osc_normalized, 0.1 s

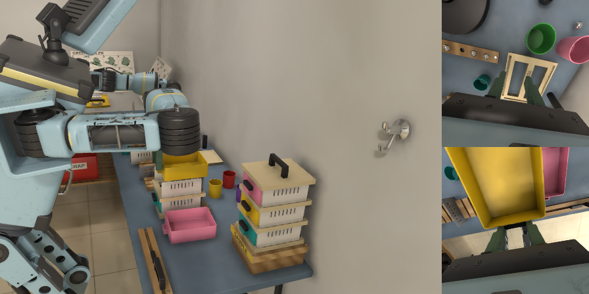R 358 -86 196, 0 0 -100, 1 -100 0, 43. L 550 493 83, -1 0 -100, 100 -1 -1, 40. Base. Camera 144 -1156 738, 34 85 -40, 94 -35 6

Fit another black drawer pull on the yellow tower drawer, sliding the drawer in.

[-0.026, 0.015, 0.000, 0.000, 0.000, 0.000, 0.40, 0.000, 0.000, 0.000, 0.000, 0.000, 0.000, 0.28, 0.000, 0.000, 0.000]
